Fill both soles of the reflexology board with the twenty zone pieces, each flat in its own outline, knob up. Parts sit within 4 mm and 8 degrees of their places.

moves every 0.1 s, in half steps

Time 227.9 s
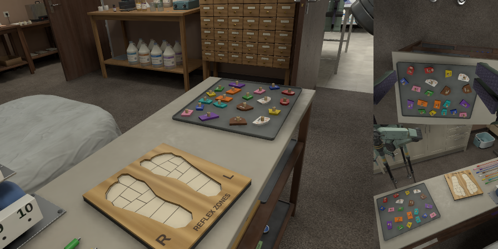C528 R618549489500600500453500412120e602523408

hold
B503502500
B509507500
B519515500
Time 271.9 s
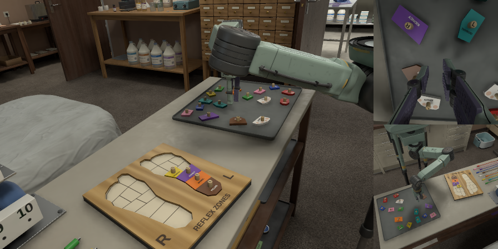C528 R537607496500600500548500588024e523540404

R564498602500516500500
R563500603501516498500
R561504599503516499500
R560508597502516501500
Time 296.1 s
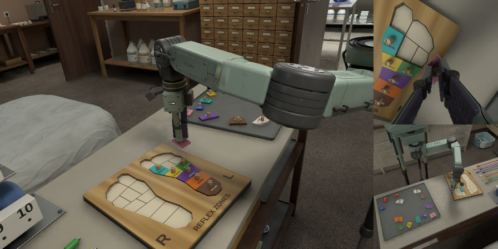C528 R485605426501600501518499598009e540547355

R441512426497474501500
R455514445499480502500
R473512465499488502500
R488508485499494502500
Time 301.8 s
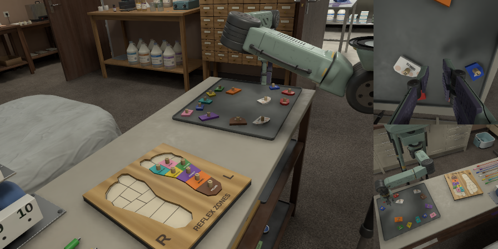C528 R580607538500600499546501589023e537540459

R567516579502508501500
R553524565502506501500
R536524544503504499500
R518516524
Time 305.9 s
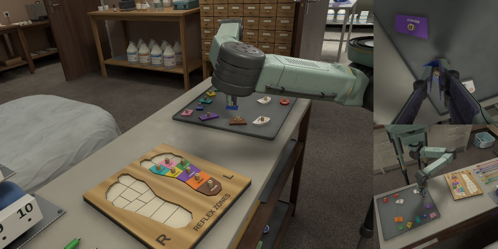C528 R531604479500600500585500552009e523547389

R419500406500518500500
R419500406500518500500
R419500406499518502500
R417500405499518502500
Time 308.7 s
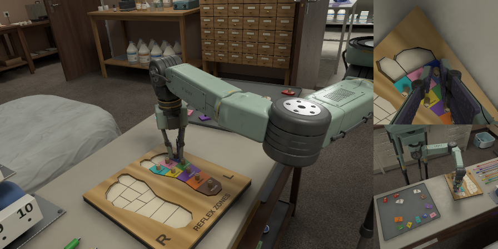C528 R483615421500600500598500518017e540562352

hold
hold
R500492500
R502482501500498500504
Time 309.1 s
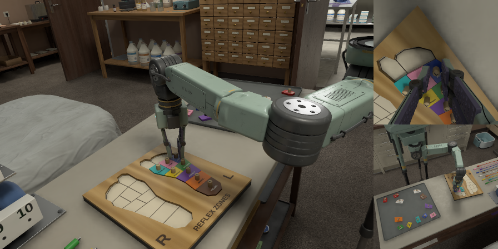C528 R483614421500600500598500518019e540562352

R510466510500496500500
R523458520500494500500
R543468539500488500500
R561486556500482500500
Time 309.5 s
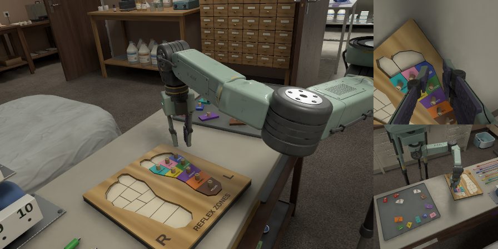C528 R490607428500600500597500525023e539558353

R577498572501478498500
R587500578501474498500
R590500581500474500500
R592500582500474500500
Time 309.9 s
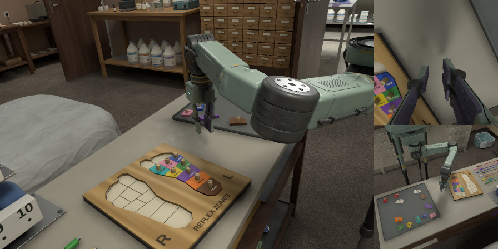C528 R508607445499600499591501542023e536555358

R592500582501474498500e470488552
R592500585501472498500
R589500582501472498500
R594500583501472498500
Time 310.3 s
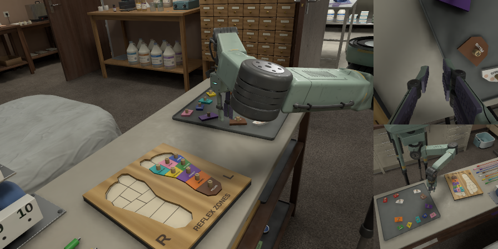C528 R527607463499600500580501559023e529550371

R590500581501474498500
R591500584501474498500
R592500585501474498500
R592500585501472498500
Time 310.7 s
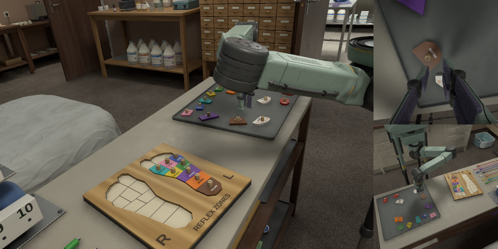C528 R547607481500600499568501574023e523544391

R591500584500472500500e490478614
R589500582502472501500
R592500585503474499500
R591498584501474498500e507510621
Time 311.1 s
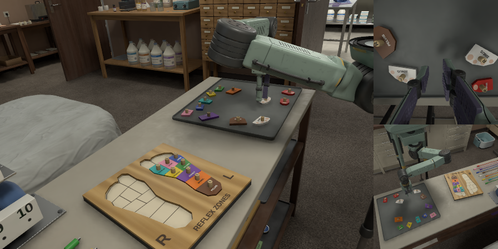C528 R566607499499600499552501586023e523539416

R592498585501472498500e514522625
R590502581501472498500e528504616
R592500582503474499500e543490614
R589500582502474501500e551490610
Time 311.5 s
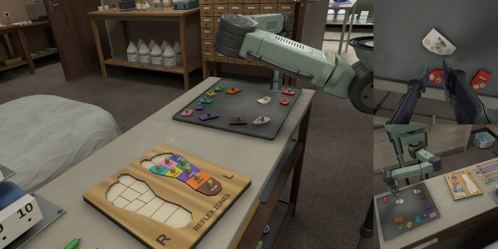C528 R585607516500600499534501594023e528540443

R587504581502474501500
R585510577501474498500
R571520563501480498500
R552526548503484499500
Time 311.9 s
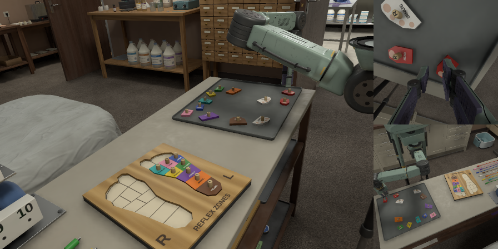C528 R602610532500600499518501598023e541540464

R532522531503490499500
R514512515
R502504504
hold
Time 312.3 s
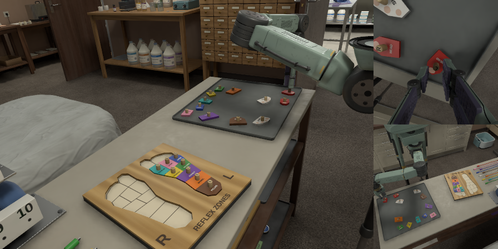C528 R605612535500600500514500599023e544541469

hold
R500500500500498500500
hold
hold
R500506500
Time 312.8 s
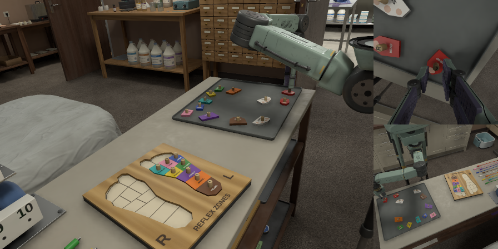C528 R605612535500600500513500599023e544541469

R500514500
R500520500
R500522500
R500518500
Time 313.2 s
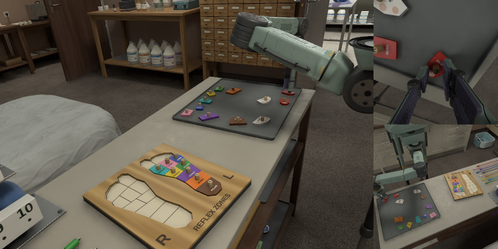C528 R605616535500600500514500599023e544543469

R500512500500500500476
hold
R500502500
hold
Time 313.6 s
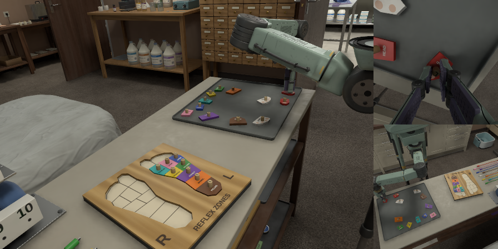C528 R605618535500600500514500599010e544544469

hold
hold
R500498500
R500490500
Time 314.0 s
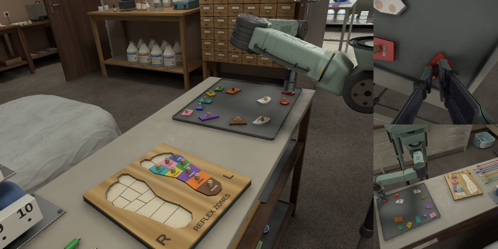C528 R605618535500600500514500599009e544544469

R497478498500502500500
R487456491500508500500
R476440481500514500500
R454446464500528500500
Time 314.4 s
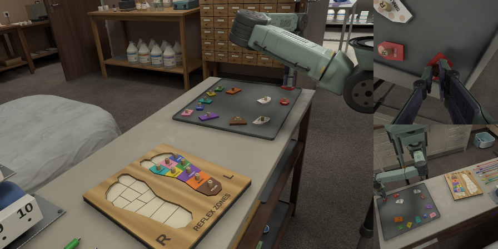C528 R603609533500600500519500598009e542540466

R432464447500542500500
R414484431498552499500e436512413
R405496423497556501500e434524402
R401502421499558502500
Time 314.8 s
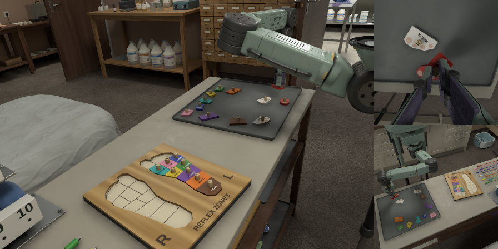C528 R586604519500600500552499585009e530541447

R400502422499560502500
R402500424498560499500
R403500422497560501500
R401500421499560502500
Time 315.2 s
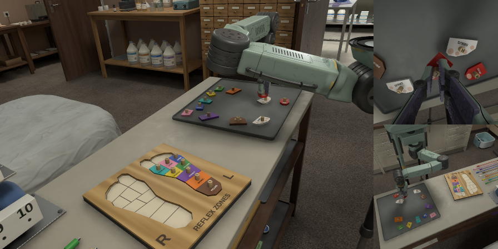C528 R565604502500600500584499555009e521546422

R402502424499560502500
R400502422499560502500e492540391
R402500424498560499500
R400500422497560501500
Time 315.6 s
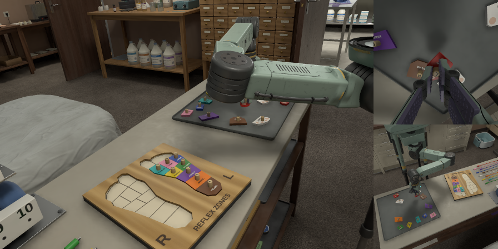C528 R547604487500600501598500519009e519555398

R400500422499560502500e517512400
R403502422499560502500e524496408
R403500422499560502500e526504416
R402500424500560500500e527504429
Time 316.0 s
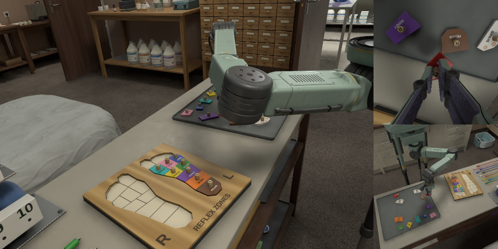C528 R523604468500600500595500470009e524557378

R399500421500562500500e531490434
R402500424499560502500e527494446
R404500425499560502500
R402500424499560502500
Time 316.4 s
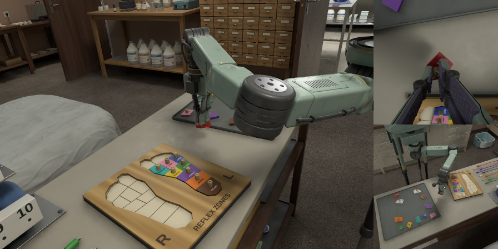C528 R502604451501600500573500431009e530558366

R402500424499560502500e517496471
R402500424499560502500e516478480
R401500425499560502500
R400502422501560503500
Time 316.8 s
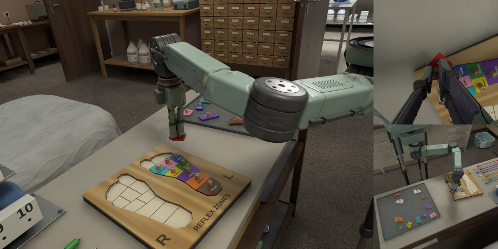C528 R481604434501600500537500407009e533556361

R406504429501558503500
R424510441499548502500
R438516453499540502500
R462514474499524502500
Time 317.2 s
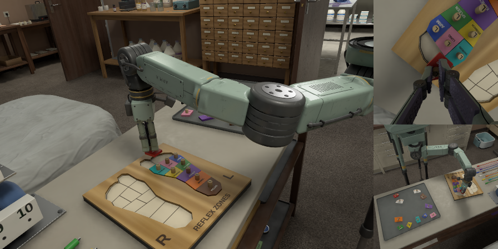C528 R466606421501600500505500400009e532559362

R479508488499512502500
R494504498
hold
hold
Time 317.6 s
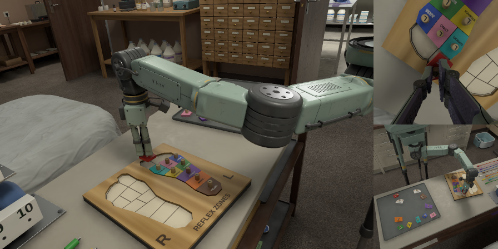C528 R462608418500600500496500400009e532559362

hold
R499508502
R499516502
R499522502
R500524500
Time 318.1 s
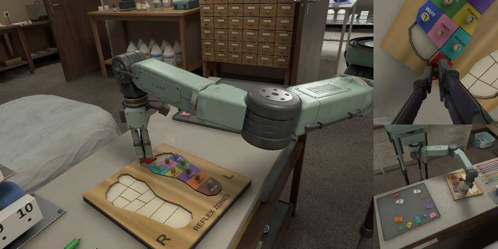C528 R462610418500600500496500400009e532561362

R500522500
R500516500
R500512500
R500508500
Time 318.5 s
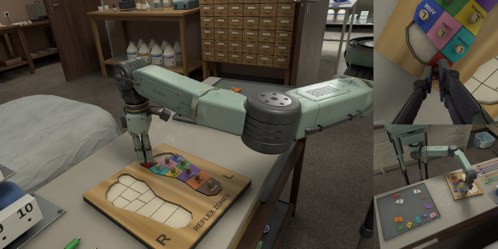C528 R462614418500600500496500400009e532563362

R500504500
hold
hold
R500500500500500500510
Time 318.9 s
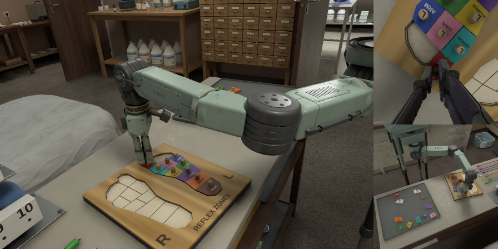C528 R462615418500600500496500400009e532563362

hold
hold
hold
hold
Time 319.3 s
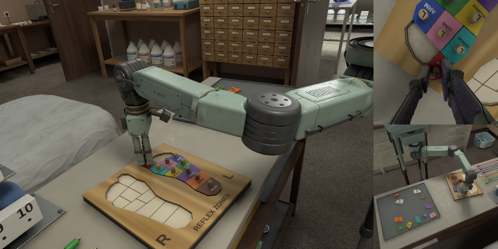C528 R462615418500600500496500400019e532563362

R500492500
R503480502500500500504
R513466506
R527458514
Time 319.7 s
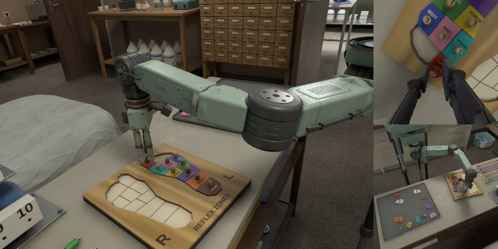C528 R464610419500600500496500400023e532561362

R550470527500496500500
R571486541
R590496552500494500500
R602500557501494498500
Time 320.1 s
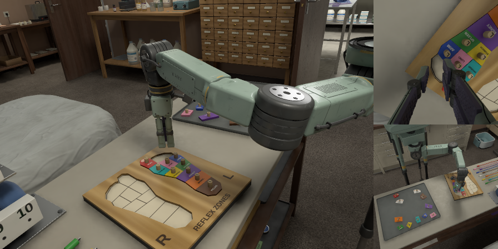C528 R480607429499600500500500400023e535558358

R606500558501494498500
R609500560501494498500
R611500561499494497500
R606500560499494497500
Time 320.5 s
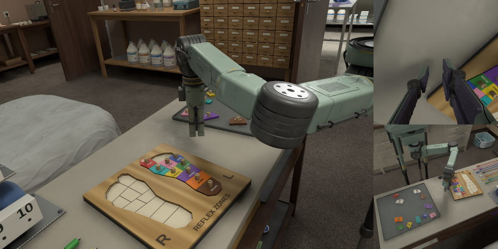C528 R503607442499600499504500400023e536557358

R608502562501494498500
R606502560501494498500
R613500562501494498500
R610498563501494498500
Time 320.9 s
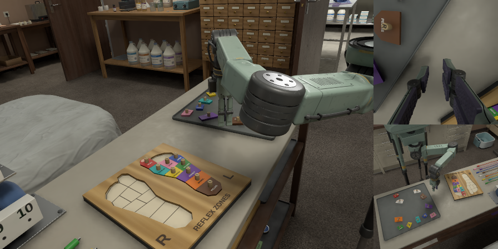C528 R523607453499600500508500400023e532554364

R608500562501494498500
R605502559499494497500
R605506559499494497500
R602510557501494498500
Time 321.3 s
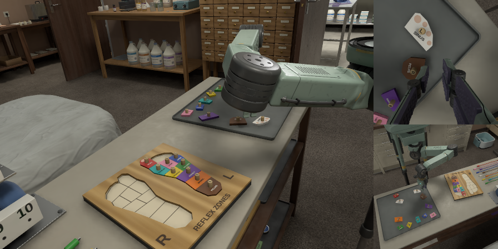C528 R548608468499600499513499401023e526549378

R587520547501494498500
R565526537
R539522524501498498500
R519512511
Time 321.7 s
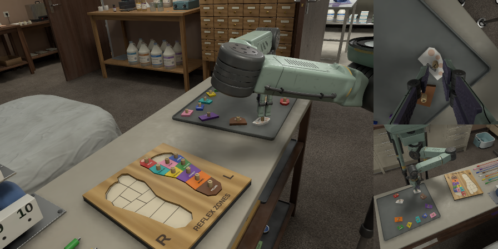C528 R560612474500600499516499401023e522547392

hold
hold
R499500502
hold
R500502500
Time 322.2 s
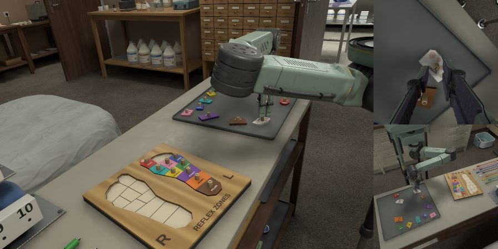C528 R560612475500600500516500401023e522547393

R500506500
R500512500
R500518500
R500522500
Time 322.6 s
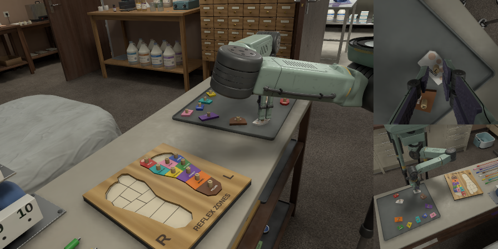C528 R560615475500600500516500401023e522548393

R500518500
R500512500500500500476
hold
R500502500
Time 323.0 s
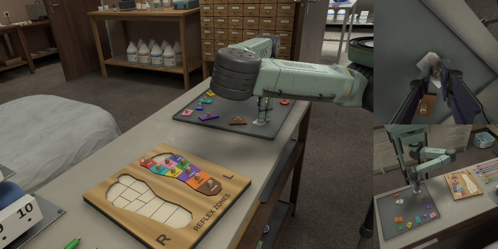C528 R560617475500600500516500401013e521550394

hold
hold
hold
R500498500
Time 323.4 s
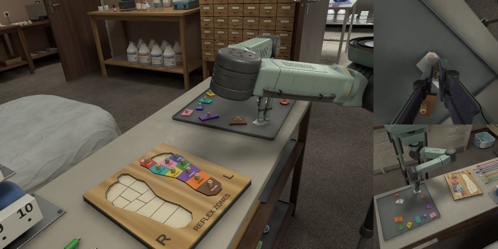C528 R561618475500600500516500401009e521550394

R500490500
R497478501500498500500e501496496
R489456495500488500500e506486485
R477440487500478500500
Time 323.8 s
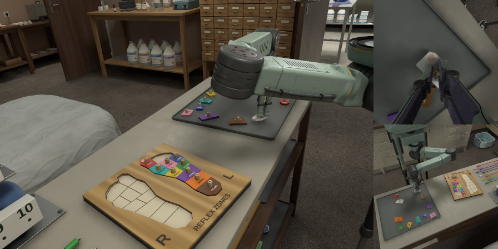C528 R559611474500600500521500402009e522548392

R460448477500462500500
R444466469500446500500
R431486463500434500500
R426496459500430500500
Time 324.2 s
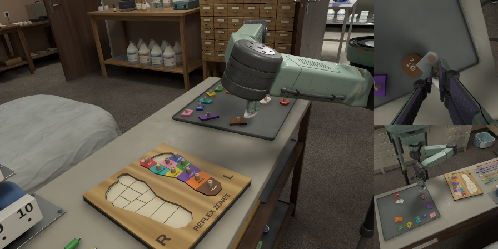C528 R547604467500600500559500419009e527544380

R422500459500426500500
R424500458499428502500
R424500458499426502500
R423500457500426500500
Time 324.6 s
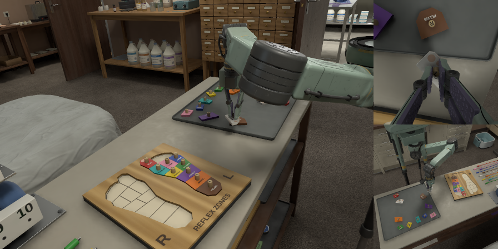C528 R530604458500600500593500463009e533542368

R424500458500428500500
R423500460499426502500
R425500461499428502500
R424500458499428502500
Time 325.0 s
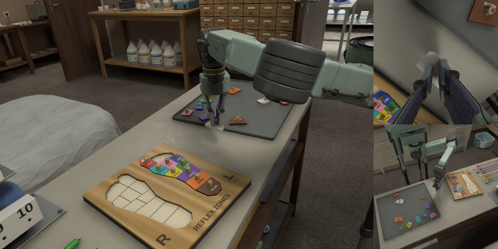C528 R514604449501600500599499516009e538539362

R423500457499426502500e505520482
R424500458499428502500e498530484
R424502458500428500500e502512489
R424500458499426502500
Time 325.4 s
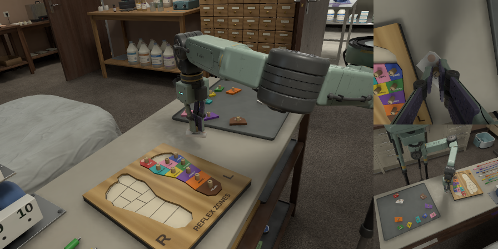C528 R497605439501600500575499566009e539542359

R426500459499428502500
R423500460499428502500
R423500460499428502500
R429504462499430502500
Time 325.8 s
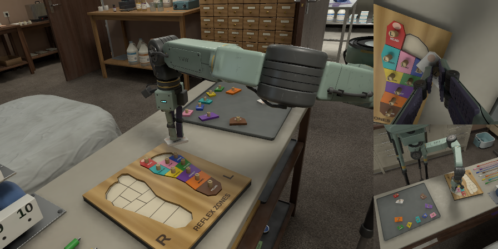C528 R481605430501600500531500595009e538541360

R438510467501440503500
R452516475501454503500
R471514485500472500500
R486508493500486500500
